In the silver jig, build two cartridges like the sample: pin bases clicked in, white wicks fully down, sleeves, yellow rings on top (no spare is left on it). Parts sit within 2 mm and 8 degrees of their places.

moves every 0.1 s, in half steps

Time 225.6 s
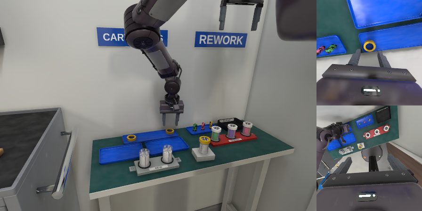C520 R572489422500600500600500508110e630389369 L517600448500598520400501495051e490491375

L501534498501500503500
L501518496
L503506497502500501500
hold
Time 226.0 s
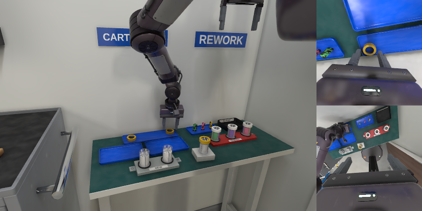C520 R572489421500600500600500508110e630389369 L517604448499598521400500494051e494494376

L501498498
hold
hold
hold
L501504496
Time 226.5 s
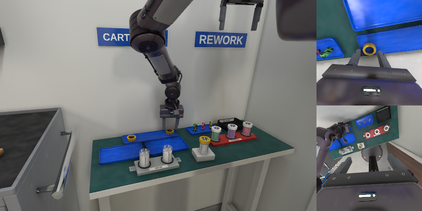C520 R572489422500600500600500508110e630389370 L517604449499598521400500494051e494494376

L501512496
L501514496
L501510496
hold
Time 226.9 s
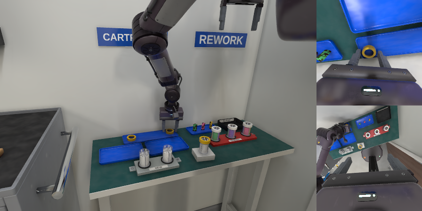C520 R572489422500600500600500508110e630389370 L517607448499598521400500495051e495495376

hold
L501496498500500500497
hold
hold
